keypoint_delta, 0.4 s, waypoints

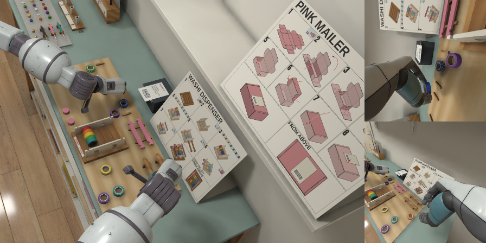R 87 1092 599, -24 95 20, 64 0 77, 26, tips 21 35 153, 30 81 155, 6 81 155. L -95 1310 1167, -10 69 72, -99 1 -15, 20, tips 22 -29 153, 23 -84 155, 9 -55 82. Base. Camera 1388, 12 79 61, 99 -16 0

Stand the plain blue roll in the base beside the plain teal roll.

R500501500497500496503500503t500500500i500500500m500500500 L483440433518558415487558415t501485497i502515496m500499497 B500500500
